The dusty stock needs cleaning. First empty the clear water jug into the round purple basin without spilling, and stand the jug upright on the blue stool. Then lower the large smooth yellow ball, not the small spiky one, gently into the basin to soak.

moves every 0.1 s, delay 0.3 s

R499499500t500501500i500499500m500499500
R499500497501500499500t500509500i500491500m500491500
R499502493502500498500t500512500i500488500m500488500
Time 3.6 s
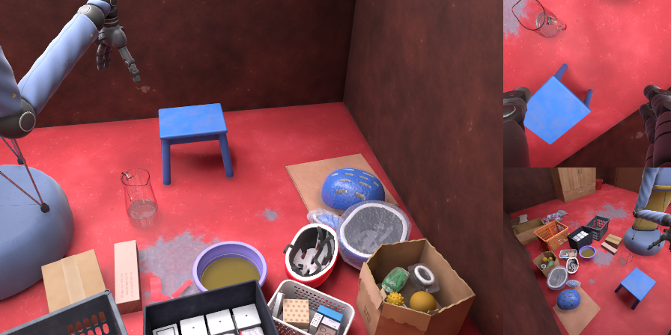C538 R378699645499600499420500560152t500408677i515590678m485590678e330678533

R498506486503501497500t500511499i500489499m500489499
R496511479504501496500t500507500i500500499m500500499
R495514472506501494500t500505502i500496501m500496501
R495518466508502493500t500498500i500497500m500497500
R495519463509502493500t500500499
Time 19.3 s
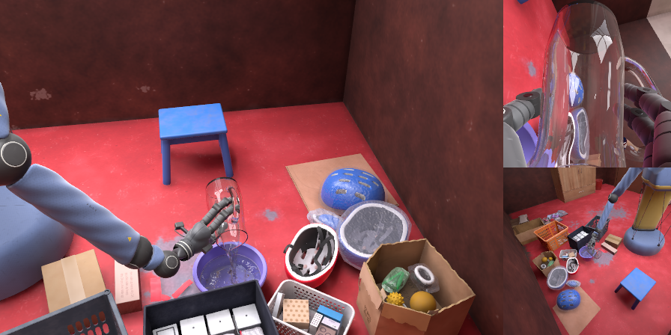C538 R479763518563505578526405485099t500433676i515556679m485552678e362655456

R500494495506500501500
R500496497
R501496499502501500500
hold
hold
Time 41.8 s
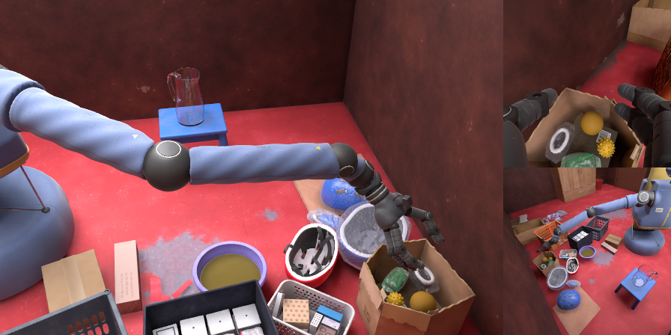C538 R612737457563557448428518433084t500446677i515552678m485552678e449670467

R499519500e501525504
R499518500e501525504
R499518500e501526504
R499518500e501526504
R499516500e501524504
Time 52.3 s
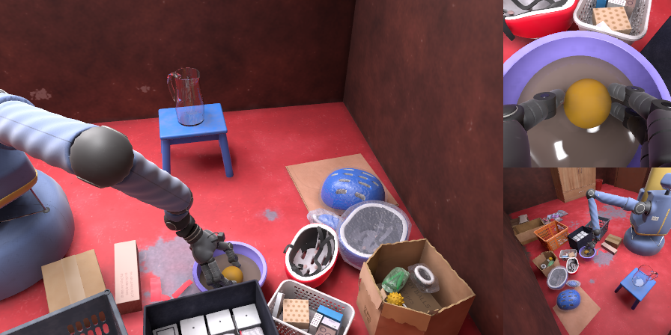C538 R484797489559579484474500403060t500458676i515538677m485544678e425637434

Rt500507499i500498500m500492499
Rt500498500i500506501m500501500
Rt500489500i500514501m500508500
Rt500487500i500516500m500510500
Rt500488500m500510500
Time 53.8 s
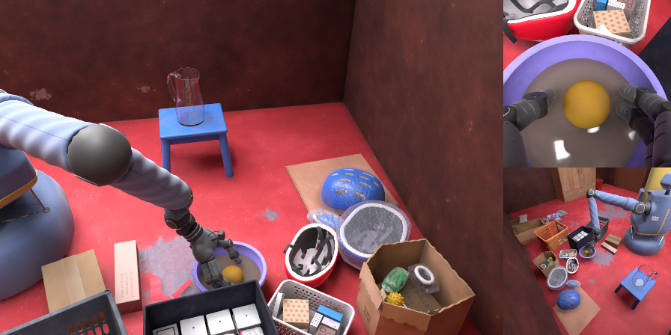C538 R484795489559579484474500403088t500444677i515555678m485554678e424635433

R495456501e482475494
R493453502
R492452502
R492456502
R493463502
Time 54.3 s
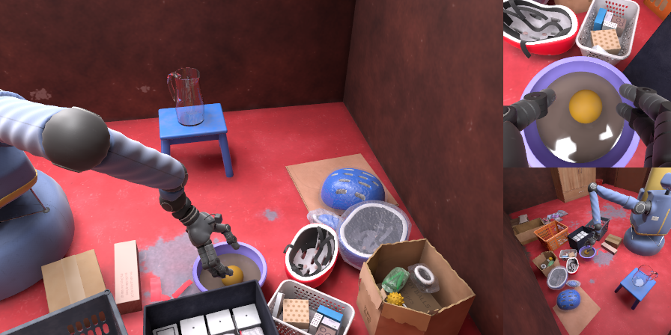C538 R482776490559579484474500403088t500444677i515555678m485554678e416623430

R495472501
R497481501
R498489501
R499495500
hold
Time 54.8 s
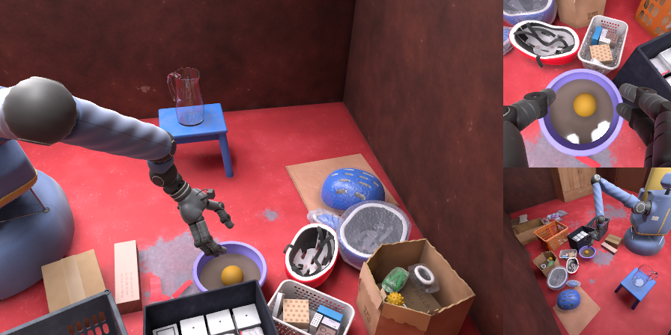C538 R478755491559579484474500403088t500444677i515555678m485554678e405607428

hold
hold
hold
hold
hold
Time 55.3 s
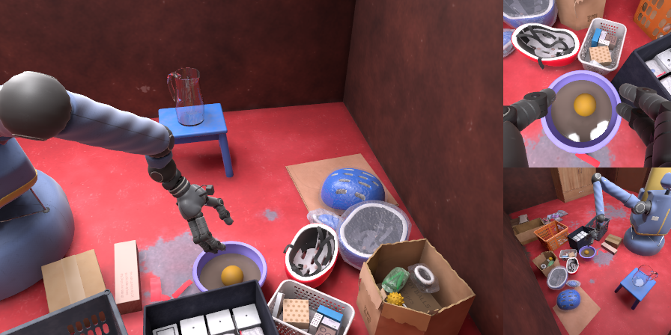C538 R478752491559579484474500403088t500444677i515555678m485554678e404606429

hold
hold
hold
hold
hold
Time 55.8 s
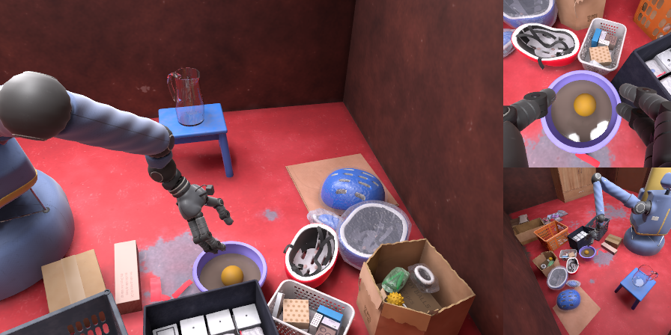C538 R478752491559579484474500403088t500444677i515555678m485554678e404606429

hold
hold
hold
hold
hold
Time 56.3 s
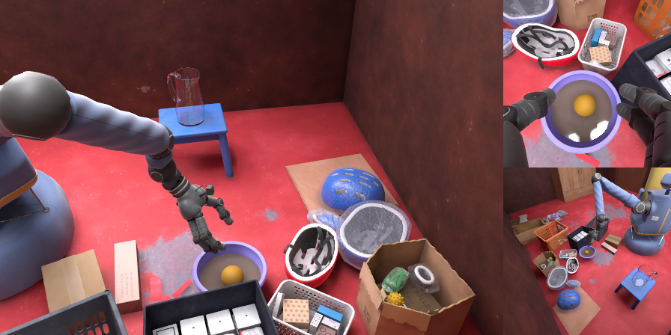C538 R478752491559579484474500403088t500444677i515555678m485554678e404606429

hold
hold
hold
hold
hold
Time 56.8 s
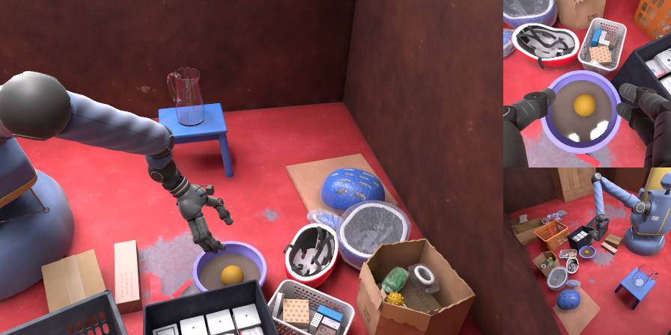C538 R478752491559579484474500403088t500444677i515555678m485554678e404606429

done
